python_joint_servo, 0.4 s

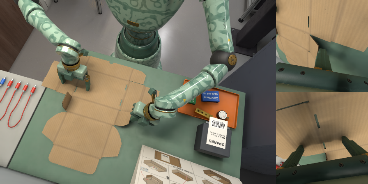R joints 66 36 -77 104 75 -96 93, 518 -148 797, 31 2 -95, -5 100 0, 110. L joints 61 37 -59 82 98 -76 55, 581 154 813, 19 -47 -86, 4 88 -48, 0. Torso joints 278. Base. Camera 741 188 1591, -34 -6 -94, -33 94 6
right.servo_j([1.160, 0.628, -1.349, 1.813, 1.313, -1.681, 1.622])
right.gripper.move(0.110)
left.servo_j([1.072, 0.637, -1.038, 1.435, 1.708, -1.329, 0.966])
left.gripper.move(0.000)
torso.move(0.278)
base.move(0.000, 0.000, 0.000)

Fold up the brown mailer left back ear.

right.servo_j([1.140, 0.615, -1.357, 1.778, 1.291, -1.650, 1.598])
left.servo_j([1.146, 0.571, -1.069, 1.466, 1.698, -1.385, 1.106])
torso.move(0.277)
